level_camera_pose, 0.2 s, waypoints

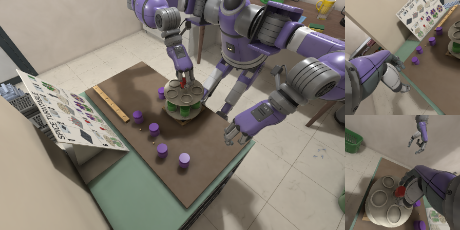R 33 463 538, 0 100 1, 42 1 -91, 42, tips 15 18 125, 24 75 125, 6 76 125, -10 40 66. L 185 448 269, -1 100 0, 94 1 35, 50, tips 15 -14 125, 24 -79 126, 7 -80 126, -10 -41 66. Base. Camera 652, -2 79 62, 100 3 0
R508616384500600501542501409042t500500500i500500500m500500500r500500500 L546612317499600500594501535050t500500500i500500500m500500500r500500500 B500500500

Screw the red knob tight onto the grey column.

R508616384500600500576500435042t500499500i500499500
